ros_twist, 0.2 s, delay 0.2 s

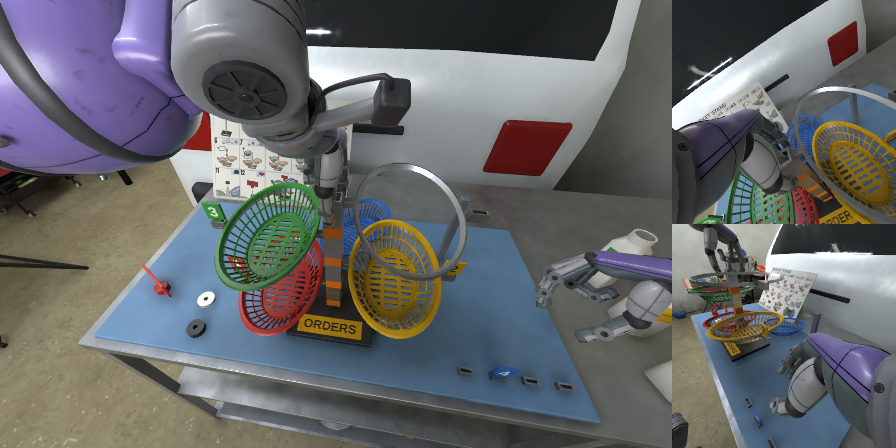R 309 -336 951, -16 47 -87, 94 33 1, 36, tips 15 22 124, 24 72 125, 6 72 125, -10 40 66. L 449 -33 1063, -1 -7 -100, -97 26 0, 40, tips 15 -19 125, 24 -75 126, 6 -75 126, -10 -41 66. Base. Head -6 44. Camera 180 -9 1277, 72 -8 -69, -11 -99 0

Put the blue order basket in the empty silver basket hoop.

right_twist: {linear: {x: 0.135, y: -0.001, z: 0.049}, angular: {x: 0.05, y: 0.24, z: -0.34}}
right_gripper: {position: 0.026}
right_thumb: {thumb_x: 0.000, thumb_y: 0.012, thumb_z: 0.000}
right_index: {index_x: 0.000, index_y: -0.010, index_z: 0.000}
right_middle: {middle_x: 0.000, middle_y: -0.013, middle_z: 0.000}
right_ring: {ring_x: 0.000, ring_y: 0.000, ring_z: 0.000}
left_twist: {linear: {x: -0.001, y: 0.003, z: 0.084}, angular: {x: 0.00, y: 0.00, z: 0.00}}
left_gripper: {position: 0.041}
left_thumb: {thumb_x: 0.000, thumb_y: 0.000, thumb_z: 0.000}
left_index: {index_x: 0.000, index_y: 0.000, index_z: 0.000}
left_middle: {middle_x: 0.000, middle_y: 0.000, middle_z: 0.000}
left_ring: {ring_x: 0.000, ring_y: 0.000, ring_z: 0.000}
cmd_vel: {linear: {x: 0.000, y: 0.000}, angular: {z: 0.00}}
head: {pan: 0.00, tilt: 0.00}
